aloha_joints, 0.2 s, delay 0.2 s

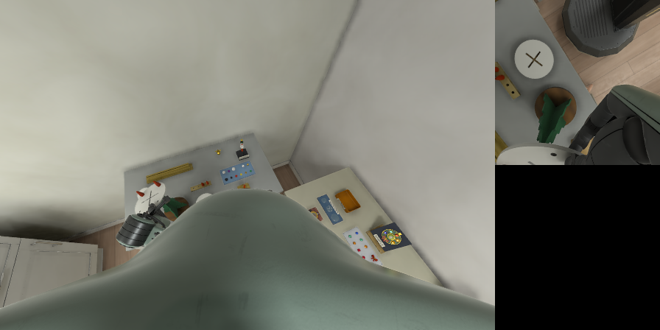R joints -74 -3 131 -12 -105 -152, 283 388 1099, 65 60 -46, -37 -27 -89, 0, tips 19 47 148, 23 64 149, 8 54 75, -13 52 67. Torso joints 825. Base. Camera 97 -1 1788, 49 0 -87, -1 -100 0
[-1.294, -0.045, 2.290, -0.211, -1.834, -2.658, 0.00, 0.019, 0.047, 0.148, 0.023, 0.064, 0.149, 0.008, 0.054, 0.075, -0.013, 0.052, 0.067, 0.825, 0.000, 0.000, 0.000]

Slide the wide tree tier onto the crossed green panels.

[-1.237, -0.037, 2.306, -0.185, -1.922, -2.702, 0.00, 0.027, 0.074, 0.136, 0.025, 0.045, 0.141, 0.008, 0.054, 0.075, -0.013, 0.052, 0.067, 0.825, 0.000, 0.000, 0.000]
